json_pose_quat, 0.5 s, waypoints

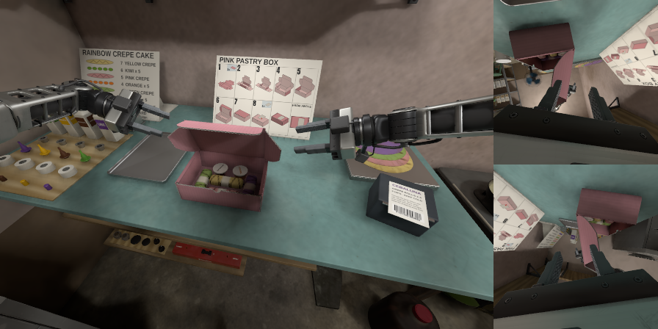R 545 -46 168, 18 90 -39, -91 1 -40, 52. L 549 344 170, 16 -91 -38, 91 -1 41, 52. Base. Camera 123 15 438, 74 14 -66, 18 -98 0
{"right": {"position": [0.545, -0.046, 0.168], "rotation": [0.496, -0.660, 0.508, 0.246], "gripper": 0.052}, "left": {"position": [0.549, 0.344, 0.170], "rotation": [0.495, 0.664, 0.501, -0.250], "gripper": 0.052}, "base": [0.000, 0.000, 0.000]}

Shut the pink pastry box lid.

{"right": {"position": [0.543, -0.004, 0.167], "rotation": [0.490, -0.657, 0.513, 0.255]}, "left": {"position": [0.546, 0.302, 0.168], "rotation": [0.487, 0.662, 0.507, -0.258]}}
